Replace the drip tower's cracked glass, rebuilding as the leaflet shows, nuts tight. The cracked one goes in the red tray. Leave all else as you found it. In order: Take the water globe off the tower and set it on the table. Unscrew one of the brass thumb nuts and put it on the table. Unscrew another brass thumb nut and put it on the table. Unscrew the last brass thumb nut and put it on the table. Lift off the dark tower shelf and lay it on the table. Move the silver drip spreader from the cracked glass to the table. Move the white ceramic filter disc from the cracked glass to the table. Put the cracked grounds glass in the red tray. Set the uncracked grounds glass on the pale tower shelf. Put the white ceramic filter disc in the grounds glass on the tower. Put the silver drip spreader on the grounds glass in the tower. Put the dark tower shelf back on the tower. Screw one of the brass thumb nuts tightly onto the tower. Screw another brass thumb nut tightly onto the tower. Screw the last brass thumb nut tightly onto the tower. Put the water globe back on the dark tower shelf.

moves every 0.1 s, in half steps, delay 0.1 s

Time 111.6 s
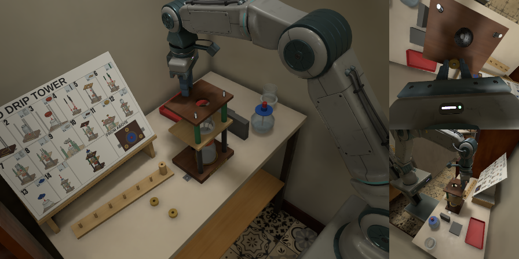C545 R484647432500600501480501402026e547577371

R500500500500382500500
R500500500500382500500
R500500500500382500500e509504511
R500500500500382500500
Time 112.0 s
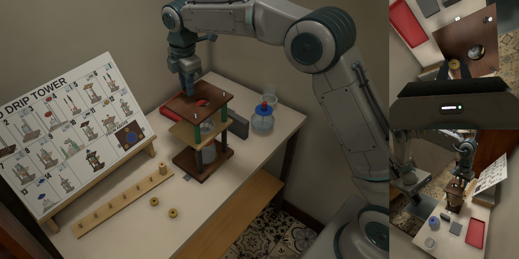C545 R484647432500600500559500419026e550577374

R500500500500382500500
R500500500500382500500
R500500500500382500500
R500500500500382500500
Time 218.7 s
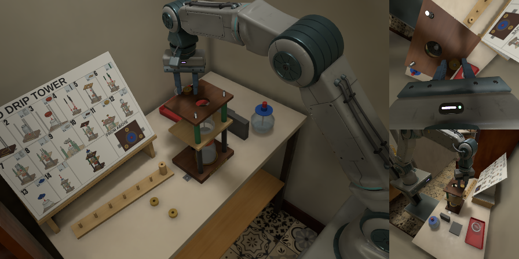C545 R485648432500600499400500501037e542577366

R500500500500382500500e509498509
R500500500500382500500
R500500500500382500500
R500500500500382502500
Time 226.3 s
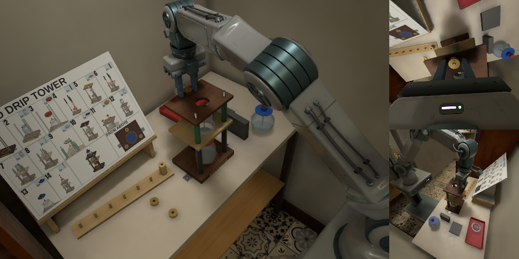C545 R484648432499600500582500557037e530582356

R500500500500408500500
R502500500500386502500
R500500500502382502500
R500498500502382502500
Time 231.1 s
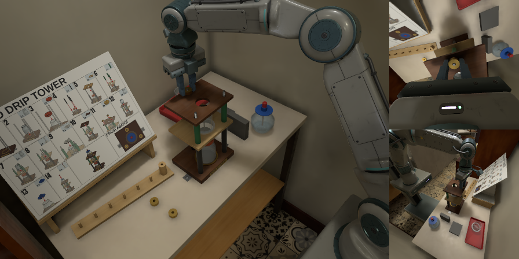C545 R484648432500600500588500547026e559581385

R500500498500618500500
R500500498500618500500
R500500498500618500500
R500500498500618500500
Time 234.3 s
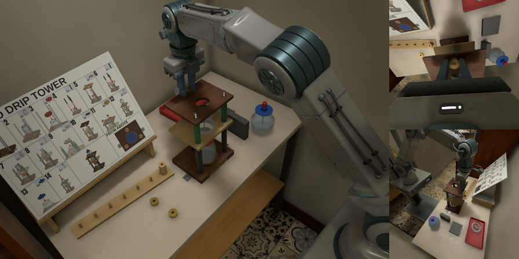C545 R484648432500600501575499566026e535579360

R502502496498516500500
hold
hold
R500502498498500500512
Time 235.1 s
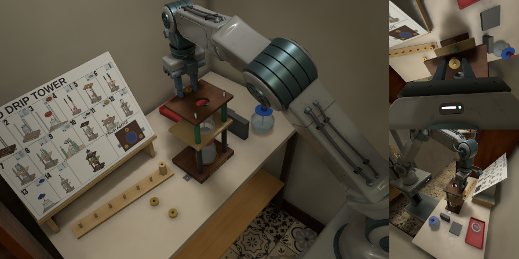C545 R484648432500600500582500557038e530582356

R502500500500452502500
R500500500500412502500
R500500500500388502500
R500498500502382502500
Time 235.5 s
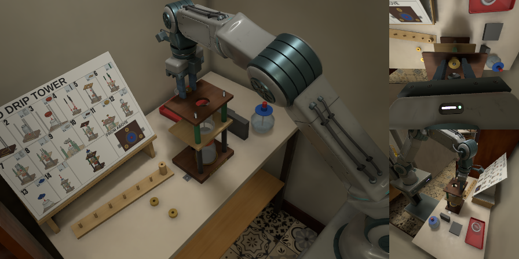C545 R485648432500600500553500585038e532581358

R500498500502382502500
R502500500502382500500
R500500500500382500500
R500500500500382502500
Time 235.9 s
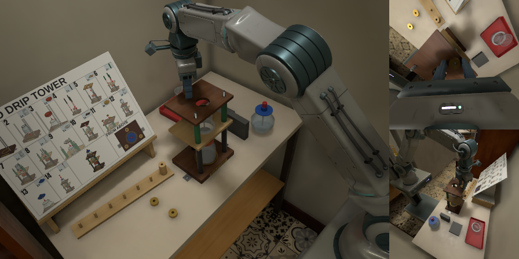C545 R485648432500600500483500599038e536579361

R500500502500382502500
R500500500500382502500
R500498500500382500500
R500498500502384500500
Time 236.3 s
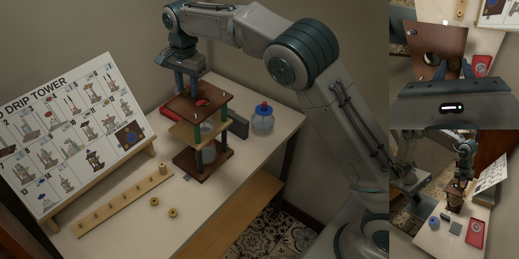C545 R484648432500600499411500545038e539578364

R500500500500384502500
R502500500500382502500
R502500500500382500500
R500500500500382500500
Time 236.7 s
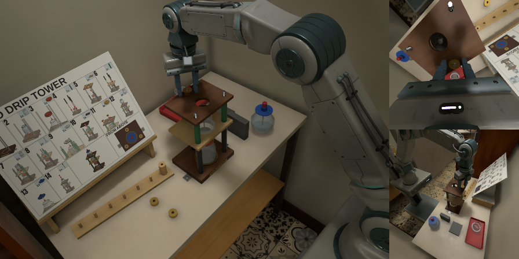C545 R485648432500600500403500475038e543577367

R498500500500382500500
R502500502500382502500
R502500500500382502500
R500500500500382500500
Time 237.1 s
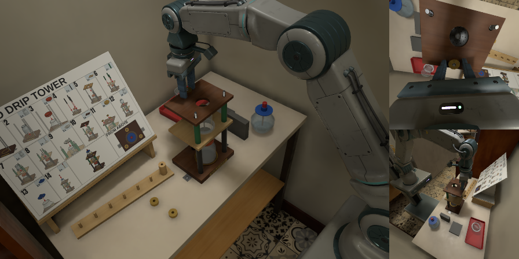C545 R485648432500600500463500407038e546577370

R498500500502382500500
R500500500500382502500
R502500500500384502500
R500500502500384500500
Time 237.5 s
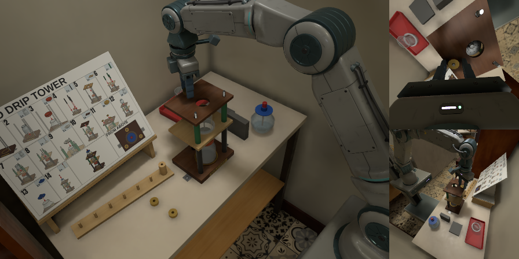C545 R485648432500600500543500410038e550577373

R500500500502382500500
R500500500500382500500
R502500500500382500500
R500500502500382502500
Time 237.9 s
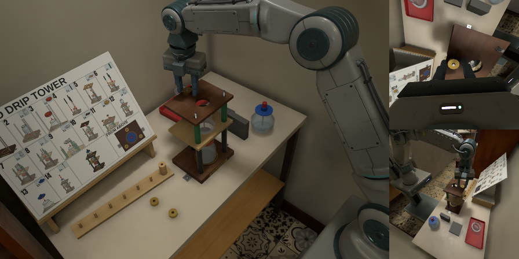C545 R485648432500600500596500471038e553578377

R500500500500382502500
R500500500500388500500
R500500500500412500500
R500498500500440500500
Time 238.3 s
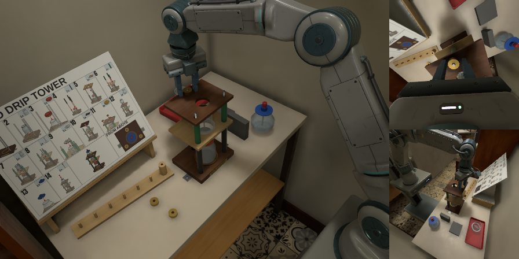C545 R485648433500600500588500548038e556579381

R500498500500456500500
R500500500500460500500
R500502500500460500500e514508518
R502502500500466500500e528518537
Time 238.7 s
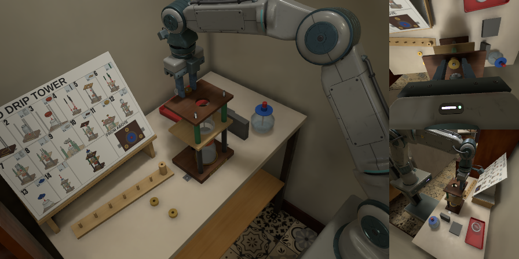C545 R484648432500600500567500574038e557580382

R502500502500480500500
R500498502
hold
hold
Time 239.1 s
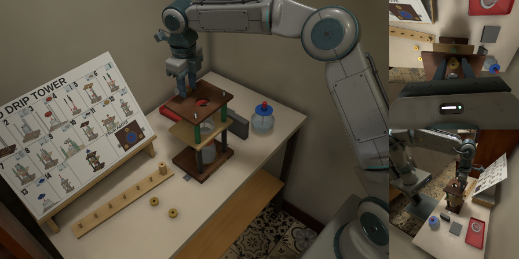C545 R484648433500600500558500582038e560582387

R502500500500500500463
hold
hold
hold
R502500500500514500500
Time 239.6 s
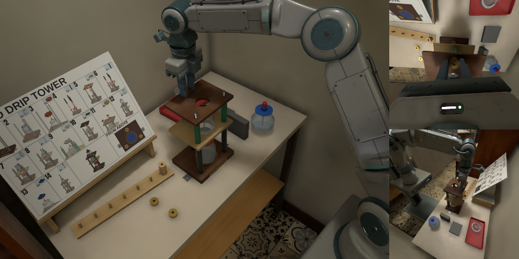C545 R484648432500600500557500582027e560582387

R502500500500554500500
R502500500500594500500
R502500500500612500500
R502500500500616500500
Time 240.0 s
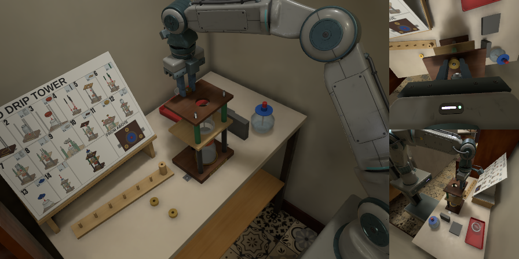C545 R484648432500600500581500559027e559581385

R502500500500618500500
R502500500500618500500
R502500500500618500500
R502500500500616500500
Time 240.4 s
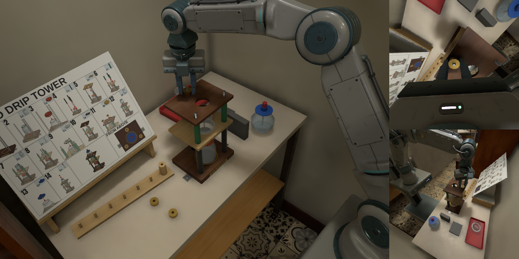C545 R484648432500600500598500481027e556579381

R502500500500616500500
R502500500500618500500
R502500500500618500500
R502500500500618498500
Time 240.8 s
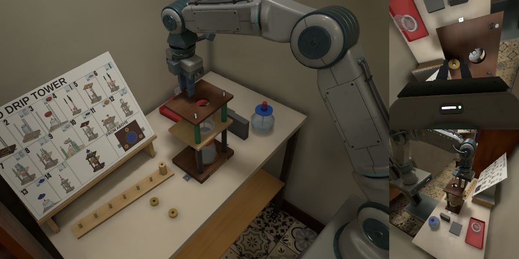C545 R484648432500600500562500422027e553578377

R502500500498618498500
R502500500498616498500
R502500500498616500500e489500491
R502500500498616500500
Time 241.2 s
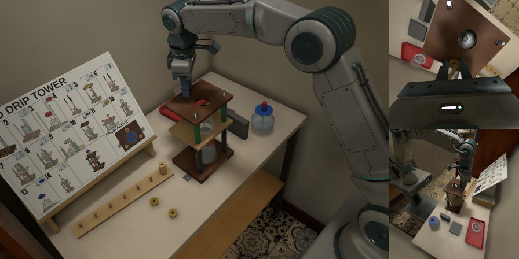C545 R484648432500600501485501401027e550577374

R502500498498616500500
R502500498498616500500
R500500498498616500500
R500500498498616500500
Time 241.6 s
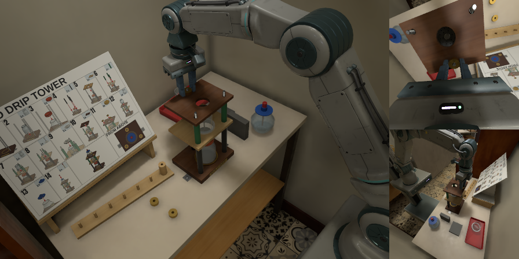C545 R484648433500600501412501452027e547577371

R500500498498616500500
R500500498498616500500
R500500498498616500500
R500500498498612500500
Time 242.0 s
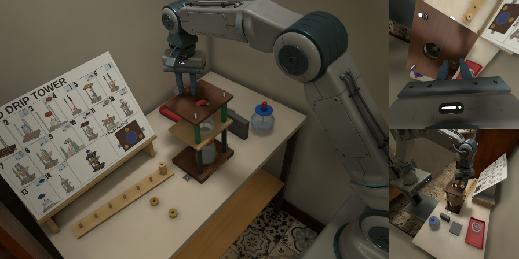C545 R484648433500600500405500531027e544577368

R500500498498604500500
R500500498498596500500
R500500500498586500500
R500502500498576500500
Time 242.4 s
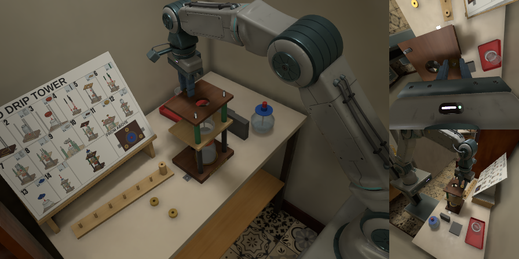C545 R484648432500600500450500587027e541577365

R500502500498564498500
R500502500498550498500
R500502500500530500500
R500502500500512500500
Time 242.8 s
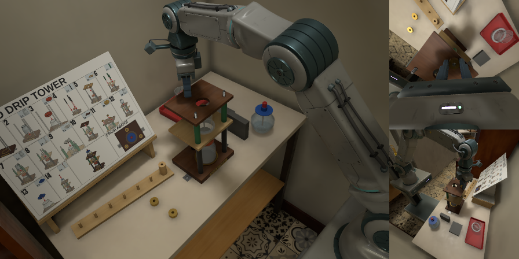C545 R484648432500600500490500599027e539578364

hold
hold
R500502498498540500500
R500502498498574500500
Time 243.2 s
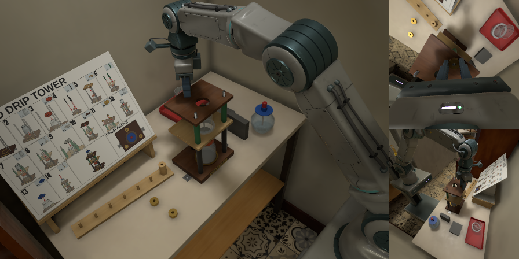C545 R484648432500600500499500600026e539578363

R500502498498562498500
hold
R502502498498508500500
hold
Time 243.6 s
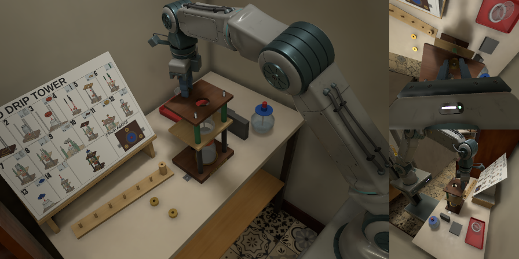C545 R484648432500600500532500595025e537578362

hold
R502502498498504500513
hold
R500500500
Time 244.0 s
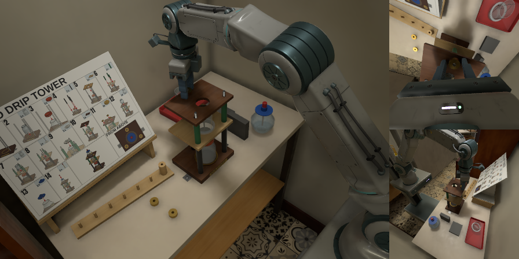C545 R484648432500600500533500594038e537578362

hold
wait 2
R500484500
R500468498500498500500
R492450485502488500500
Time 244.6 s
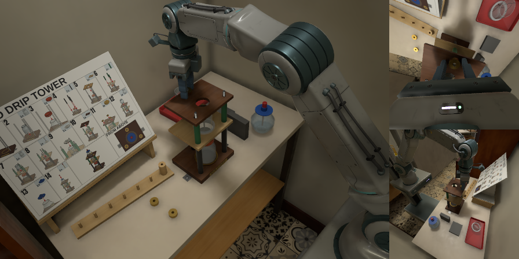C545 R484647432500600499534501594038e537578362

R481444468502472500500
R463450437500446500500
R449468416500424500500
R442500407500406500500
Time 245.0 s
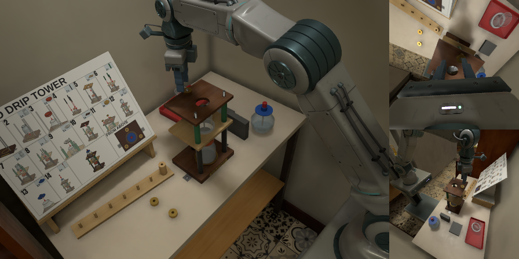C545 R481637426500600500515500599038e539576359

R446530411500400500503
R454562424500398500500
R461582435500400502500
R468598446498406502500
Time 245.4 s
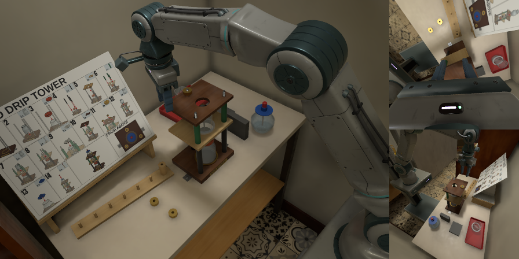C545 R470642408500600500449500586041e538574353

R471604454498412500500
R474606459500414500500
R476606459500414502500
R476606461500414502500
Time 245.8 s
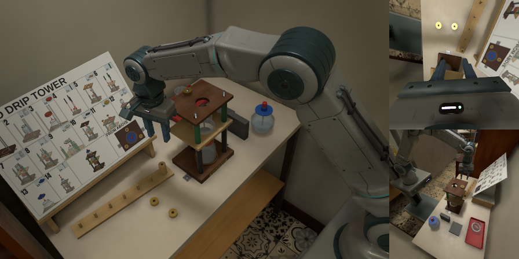C545 R463663398501600500408501538041e535576353

R474608461500414500500
R474606459500414500500
R474604459500414502500
R476600463500418502500e469546527
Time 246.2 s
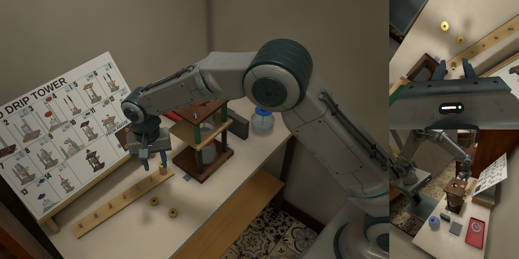C545 R459685389501600500402501478041e528583357

R478594465500426502500
R485570474500444502500
R490544483500462500500
R495520493500482500500
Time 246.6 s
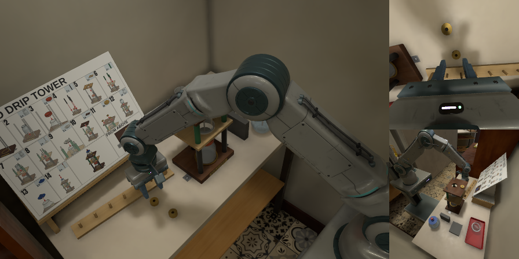C545 R454704382500600500426500433041e522592361

hold
hold
R502498500
hold
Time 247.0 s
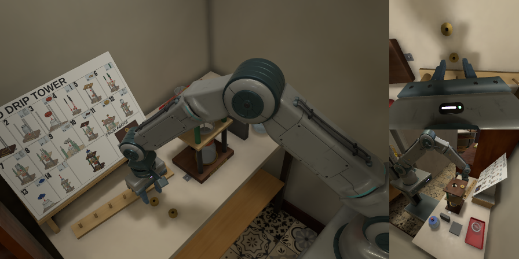C545 R454706381500600500432500427041e521594362

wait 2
R500510500500498500500
R500522500500496500500
R500532500500494500500
R500534500502494500500
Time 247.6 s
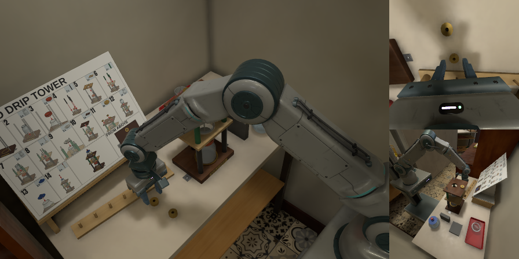C545 R454708381500600500433500426041e520595362

R500530500
R500524500
hold
R500504500
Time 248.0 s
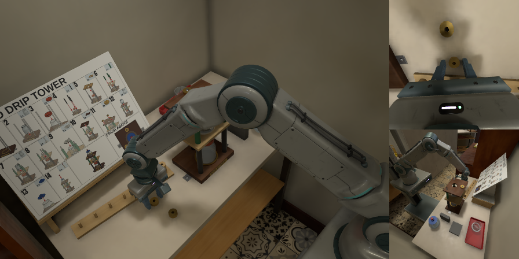C545 R454714381500600501435501424041e518598363

hold
hold
R500500500500500500460
hold
hold
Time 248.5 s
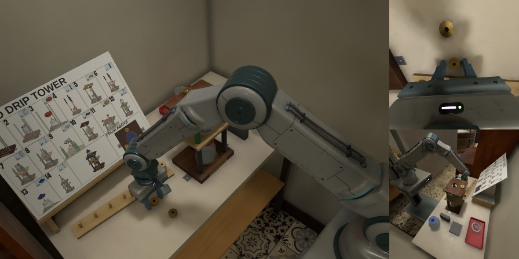C545 R454715381500600501435501424028e518598363

hold
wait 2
R500484500
R502466500500498500500
R506434503500488502500
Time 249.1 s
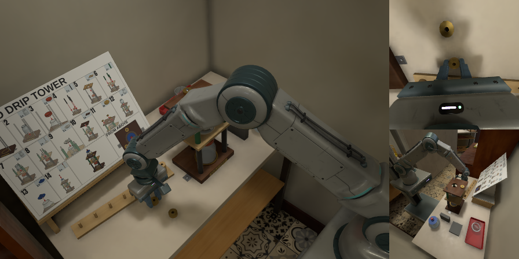C545 R454714381500600501435501424026e518598363

R511412507498474500500
R522394519500450500500
R531392526500428500500
R537390528500416500500
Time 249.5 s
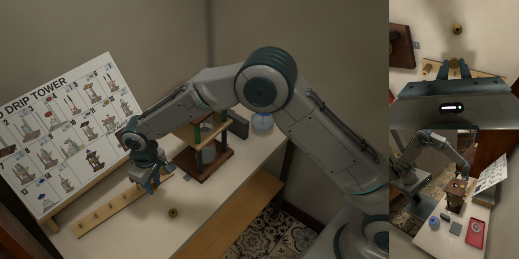C545 R457695384500600501456500410026e526589363

R537390530500412500500
R537392528500410500500
R537392528500410498500
R537392528500412498500
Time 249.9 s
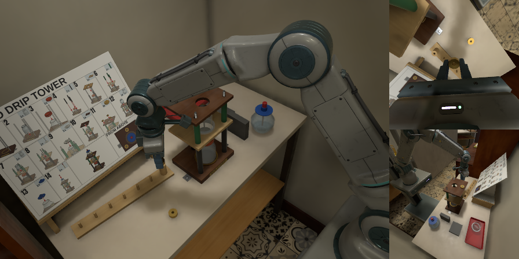C545 R464673390499600500516500401026e540578366

R537392530500410500500
R541394533500408500500
R546398537500406500500
R556410542500400500500
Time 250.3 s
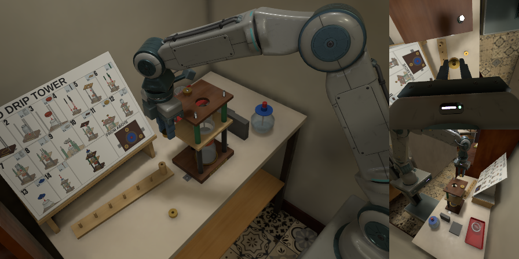C545 R471653395500600500566500425026e552572367

R567424552500396500500e561484517
R578444561500396500500
R585462568500398498500
R589480570500402498500
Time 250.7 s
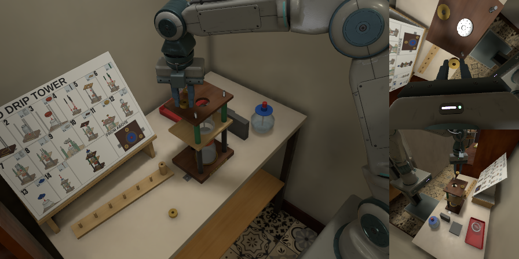C545 R486636408499600500600501495026e564568369

R590492573500408500500
R588498572498414500500
R581500565500420500500
R561500549500440500500
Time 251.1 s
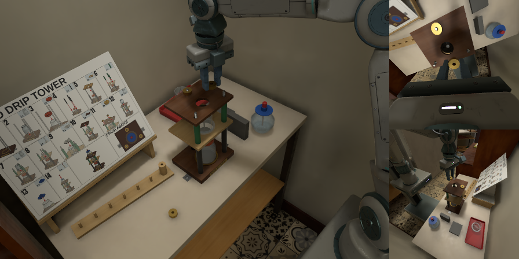C545 R504635422500600500584501555026e577567373

R539500531500460498500
R517500514500480498500
R504500504
hold
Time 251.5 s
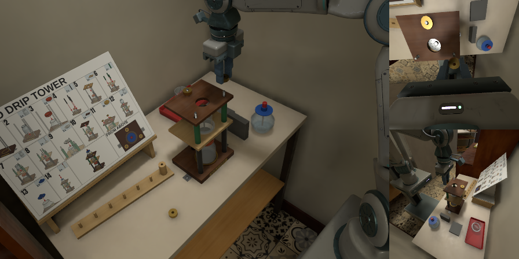C545 R511635428500600500567500574026e582568376

hold
R500500500
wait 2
R500508500
R500516500
R500528500
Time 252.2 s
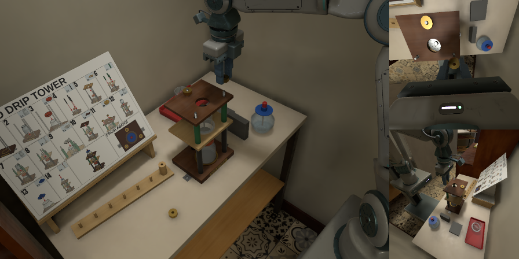C545 R511636428500600500567500574026e582568376

R500534500
R500532500
R500524500
R500512500500500502500
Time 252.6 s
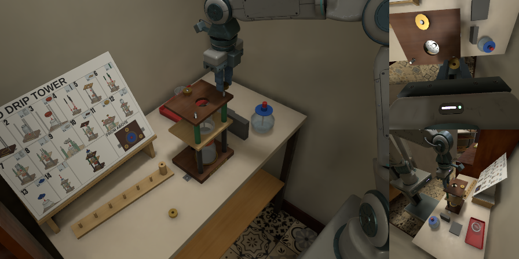C545 R511642428500600500567500574026e582569377

hold
hold
hold
R500504500
R500508500
